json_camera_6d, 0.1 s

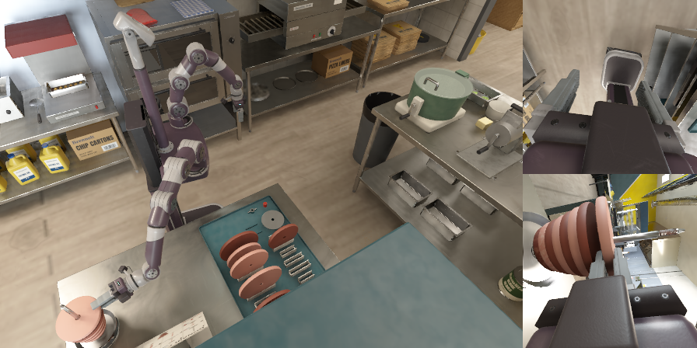R -616 494 1164, -80 49 -35, -5 -63 -77, 16. L -140 -360 1889, 0 67 75, 33 70 -63, 94. Base. Camera 1398, 0 -67 -75
{"right": {"position": [-0.616, 0.494, 1.164], "rotation": [0.604, 0.595, -0.530, -0.054, -0.633, -0.772], "gripper": 0.016}, "left": {"position": [-0.140, -0.360, 1.889], "rotation": [0.942, -0.251, 0.222, 0.335, 0.703, -0.628], "gripper": 0.094}, "base": [0.000, 0.000, 0.000]}

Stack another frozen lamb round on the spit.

{"right": {"position": [-0.616, 0.493, 1.165], "rotation": [0.597, 0.600, -0.533, -0.055, -0.633, -0.773], "gripper": 0.031}, "left": {"position": [-0.140, -0.360, 1.889], "rotation": [0.942, -0.249, 0.223, 0.335, 0.703, -0.628], "gripper": 0.094}, "base": [0.000, 0.000, 0.000]}
